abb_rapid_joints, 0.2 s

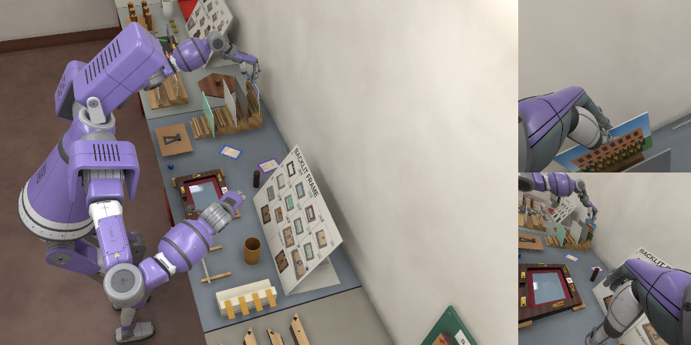R joints 8 75 15 125 101 -50 -18, 401 -240 194, 4 29 -96, 71 66 23, 83, tips 15 -2 124, 21 95 126, 4 96 125, -12 96 122. L joints 83 42 -24 62 61 -65 0, 687 364 228, 17 -25 -95, -98 0 -17, 0, tips 15 -39 124, 22 -51 126, 4 -51 125, -13 -51 122. Torso joints 443. Base. Camera 150 -1142 1388, 25 63 -73, 95 -32 4
T_ROB_R: MoveAbsJ [7.8,74.9,14.9,125.0,100.8,-49.8,-17.9], vmax, fine, tool0;
T_ROB_R: g_MoveTo 83.0;
T_ROB_R: Set_thumb [15.2,-2.3,124.4];
T_ROB_R: Set_index [21.0,95.0,125.5];
T_ROB_R: Set_middle [4.0,96.3,125.3];
T_ROB_R: Set_ring [-12.5,96.4,121.6];
T_ROB_L: MoveAbsJ [82.6,42.1,-24.0,62.0,61.5,-65.2,0.3], vmax, fine, tool0;
T_ROB_L: g_MoveTo 0.0;
T_ROB_L: Set_thumb [15.0,-39.1,124.3];
T_ROB_L: Set_index [21.6,-50.7,125.5];
T_ROB_L: Set_middle [3.7,-51.2,124.5];
T_ROB_L: Set_ring [-12.8,-50.5,122.0];
Set_torso [443.2];
Set_base [0.0,0.0,0.0];

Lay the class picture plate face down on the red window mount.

T_ROB_R: MoveAbsJ [9.6,66.4,14.9,121.1,112.2,-51.3,-23.6], vmax, fine, tool0;
T_ROB_R: g_MoveTo 62.4;
T_ROB_R: Set_thumb [15.2,9.7,124.4];
T_ROB_R: Set_index [21.0,84.0,125.6];
T_ROB_R: Set_middle [4.0,84.3,125.3];
T_ROB_R: Set_ring [-12.5,84.4,121.6];
T_ROB_L: MoveAbsJ [82.2,43.5,-22.4,66.8,62.0,-65.8,2.2], vmax, fine, tool0;
T_ROB_L: Set_thumb [16.9,-59.1,116.2];
T_ROB_L: Set_index [20.0,-38.6,120.8];
T_ROB_L: Set_middle [4.0,-47.1,122.4];
T_ROB_L: Set_ring [-11.8,-46.5,120.0];
Set_base [-0.1,0.2,0.0];
